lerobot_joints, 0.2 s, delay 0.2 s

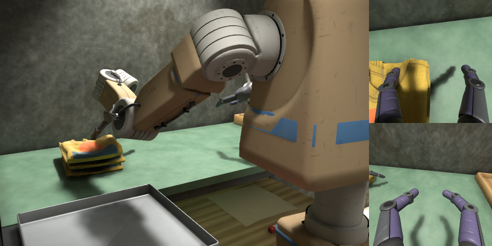R joints 59 14 -80 111 15 -84 148, 513 -16 969, 87 21 -44, 23 -97 0, 50, tips 0 -33 146, 0 33 146. L joints 50 18 -3 65 -57 -70 146, 622 350 855, 55 3 -84, 5 -100 0, 126, tips 0 74 146, 0 -74 147. Torso joints 455. Base. Camera -462 561 1175, 89 -39 -24, -39 -92 1
{"right_j1.pos": 59.1, "right_j2.pos": 14.4, "right_j3.pos": -79.7, "right_j4.pos": 111.2, "right_j5.pos": 15.4, "right_j6.pos": -83.8, "right_j7.pos": 148.2, "right_grip.pos": 40, "right_thumb_x.pos": 0.0, "right_thumb_y.pos": -33.4, "right_thumb_z.pos": 145.9, "right_index_x.pos": 0.0, "right_index_y.pos": 33.3, "right_index_z.pos": 146.2, "left_j1.pos": 49.7, "left_j2.pos": 18.1, "left_j3.pos": -3.0, "left_j4.pos": 64.9, "left_j5.pos": -57.1, "left_j6.pos": -70.3, "left_j7.pos": 146.4, "left_grip.pos": 100, "left_thumb_x.pos": 0.0, "left_thumb_y.pos": 74.4, "left_thumb_z.pos": 146.0, "left_index_x.pos": 0.0, "left_index_y.pos": -74.1, "left_index_z.pos": 146.8, "t1.pos": 454.8, "forward.pos": 0.0, "left.pos": 0.0, "turn_left.pos": 0.0}

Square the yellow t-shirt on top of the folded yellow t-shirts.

{"right_j1.pos": 59.2, "right_j2.pos": 14.4, "right_j3.pos": -79.7, "right_j4.pos": 111.3, "right_j5.pos": 15.5, "right_j6.pos": -83.9, "right_j7.pos": 148.2, "right_grip.pos": 40, "right_thumb_x.pos": 0.0, "right_thumb_y.pos": -33.5, "right_thumb_z.pos": 145.9, "right_index_x.pos": 0.0, "right_index_y.pos": 33.4, "right_index_z.pos": 146.1, "left_j1.pos": 50.5, "left_j2.pos": 17.5, "left_j3.pos": -0.9, "left_j4.pos": 65.0, "left_j5.pos": -59.5, "left_j6.pos": -72.0, "left_j7.pos": 147.0, "left_grip.pos": 100, "left_thumb_x.pos": 0.0, "left_thumb_y.pos": 74.6, "left_thumb_z.pos": 145.9, "left_index_x.pos": 0.0, "left_index_y.pos": -75.1, "left_index_z.pos": 145.8, "t1.pos": 454.7, "forward.pos": 0.0, "left.pos": 0.0, "turn_left.pos": 0.0}
